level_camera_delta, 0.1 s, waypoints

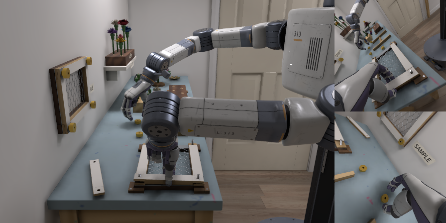R -122 362 1030, 0 100 0, -87 0 -49, 42, tips 15 18 124, 24 75 126, 7 76 126, -10 40 66, -22 39 60. L 2 366 593, -1 100 0, 0 0 -100, 21, tips 15 -28 124, 24 -64 125, 7 -64 125, -10 -43 56, -22 -42 51. Base. Camera 399, 0 32 95, 100 0 0

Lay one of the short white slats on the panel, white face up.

R500500500500500500501t500500500i500500500m500500500r500501499l500500500 L500500498500500500485t502482494i498510497m499509497r500500500l500500500 B499500500
